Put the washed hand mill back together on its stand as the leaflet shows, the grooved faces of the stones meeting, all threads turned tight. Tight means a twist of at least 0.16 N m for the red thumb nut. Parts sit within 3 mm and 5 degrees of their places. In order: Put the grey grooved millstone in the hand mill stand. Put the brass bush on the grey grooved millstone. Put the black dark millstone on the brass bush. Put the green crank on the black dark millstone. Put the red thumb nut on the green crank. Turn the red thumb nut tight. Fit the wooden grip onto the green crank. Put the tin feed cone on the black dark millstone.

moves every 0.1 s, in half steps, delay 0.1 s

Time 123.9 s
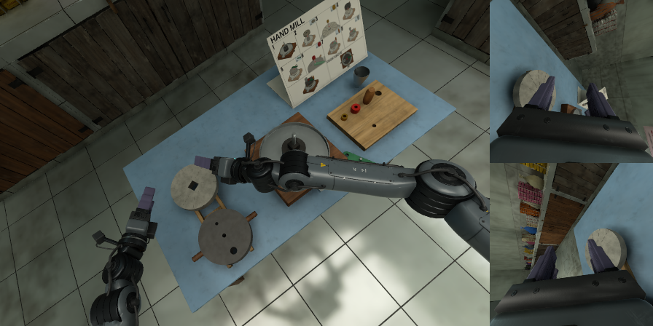C564 R440658326416536540549583528062e574633288 L398658302497530595548417527062e430626166

R500538500e500540500 L500540500e500540500
R500540500e500540500 L500540500e500540500
R500542500e500542500 L500540500e500540500
R500542500e500542500 L500542500e500542500
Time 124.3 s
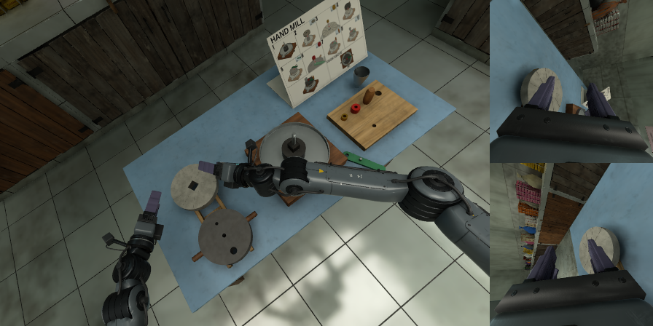C564 R439667326416536540549583528062e574642288 L398667302497530595548417527062e430635166

R500542500e500542500 L500542500e500542500
R500542500e500542500 L500544500e500542500
R500542500e500542500 L500542500e500542500
R500542500e500542500 L500540500e500542500
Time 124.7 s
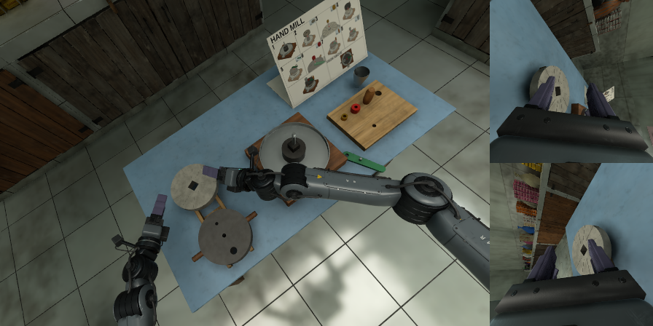C564 R439676326416536540549583528062e574651288 L398677302497530595548417527062e430644166

R500538500e500540500 L500538500e500540500
R500540500e500540500 L500540500e500540500
R500540500e500540500 L500540500e500540500
R500540500e500540500 L500542500e500540500
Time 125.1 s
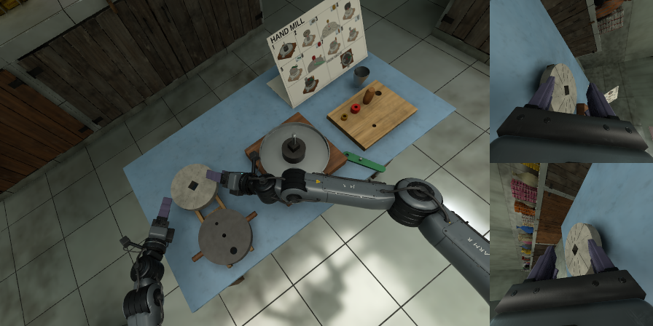C564 R439685326416536540549583528062e574660288 L398686302497530595548417527062e430653166

R500540500e500540500 L500542500e500540500
R500540500e500540500 L500538500e500540500
R500536500e500538500 L500534500e499538498
R500530500e501534502 L500530500e499534498
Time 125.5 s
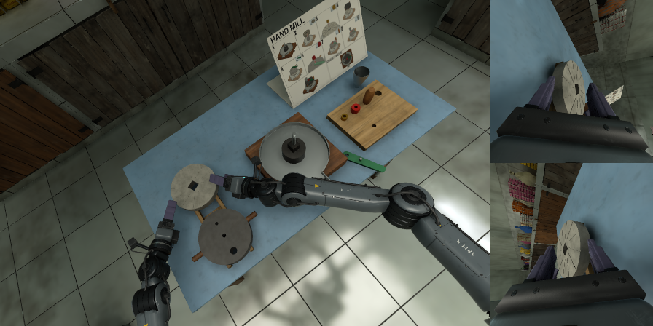C564 R440694326416536540549583528062e574669288 L398694302497530595548417527062e430662166

R501520502e501526502 L500522500e499526498
R501512502e500516500 L500512500e499516496
hold
hold
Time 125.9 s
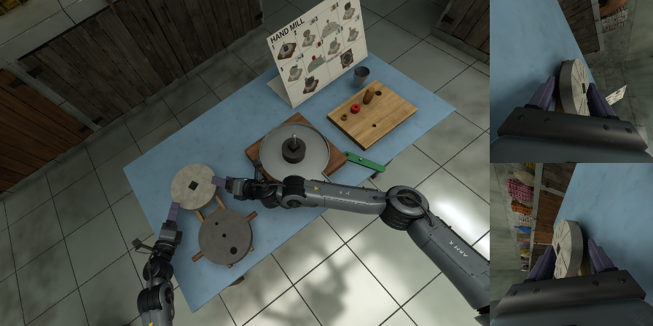C564 R440698326416536540549583528062e574673289 L398698302497530595548417527062e430665166

R496504501 L499504503
R484512509 L499510520
R468516517 L500514537499500503500
R457516522 L500516548
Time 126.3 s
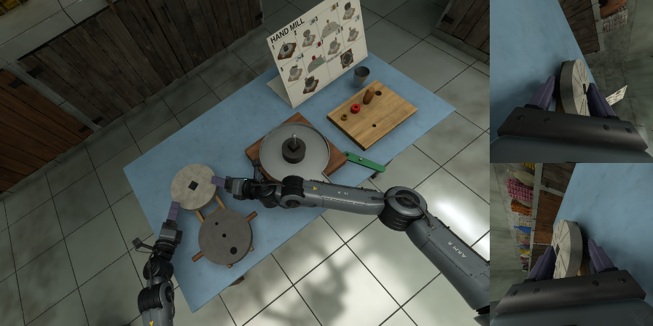C564 R437699327416536540549583528062e570673286 L398699304497530595548417527062e432666171

R455518522 L497516551
R462516517 L498516544
R471514514 L498512533
R484508509 L500508517
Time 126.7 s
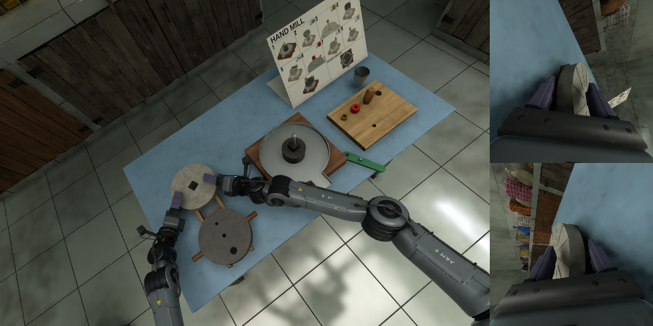C564 R428703332416536540549583528062e558671279 L398702314497530595549417527062e438667183

L500504506
hold
R500502500500502500460 L500500500500500500460
R500502500500500500460 L500500500500500500460
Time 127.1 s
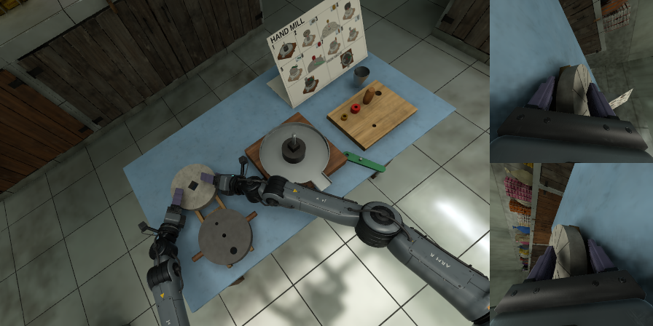C564 R427703333416536540549583528062e556671278 L398703316497530595549417528062e439667185

R500500500500500500460 L499500498500500500460
R501500502500500500460
R503502501499500498490 L500502500500500500460
R501502502501500497490 L500502500498500501490
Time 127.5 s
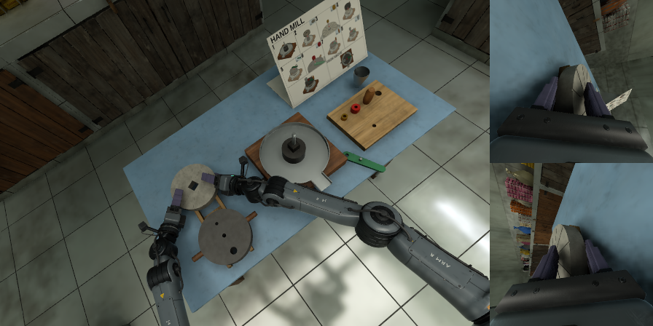C564 R427703332415535540547584528051e557671278 L398703316498529596549417527051e439668185

R501502502500502496490 L500502500496500501490
L500502500497500503490
hold
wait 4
R498482501 L503480503
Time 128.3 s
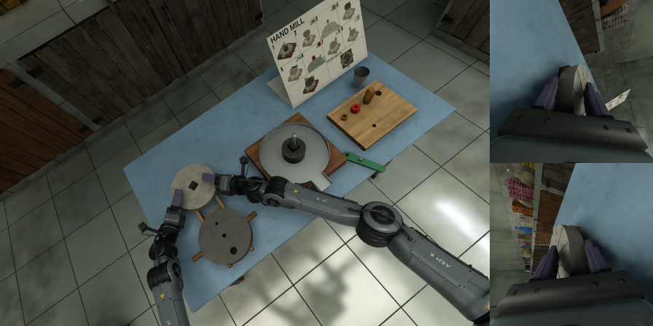C564 R427703332415534540547584527050e557672278 L398703316498529596548416526050e439668185

R496456500 L504456505
R493418499 L502416506
R489388500 L499386509
R488374503504498499500 L498372512
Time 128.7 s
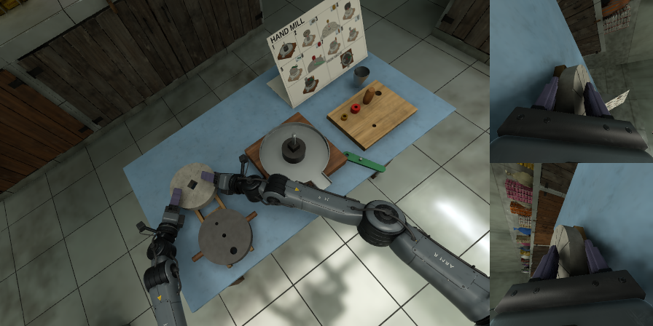C564 R428694332416536541549583526051e557665280 L399694315497531595546416529050e437661183

R493374503 L504372509
R505378502504498499500 L515376511
R520382503504502499500 L529382514502508506500
R542392507504504499500 L550392523502510506500
